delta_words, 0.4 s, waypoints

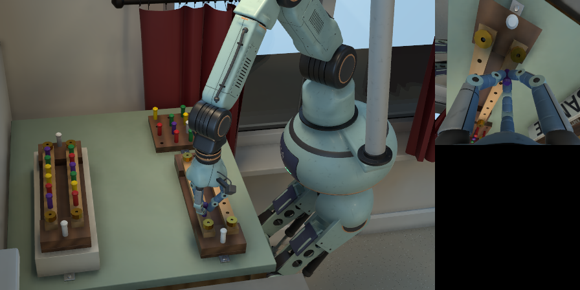R 27 1076 1225, 0 100 0, -99 0 -12, 6, tips 0 -11 146, 9 4 146, -10 5 146. Base. Camera 1155, 3 59 81, 100 -5 0

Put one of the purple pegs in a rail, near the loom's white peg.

R down 1 away 1 tipaway 0 open 5t500496500i503501500m498501500 B500500500
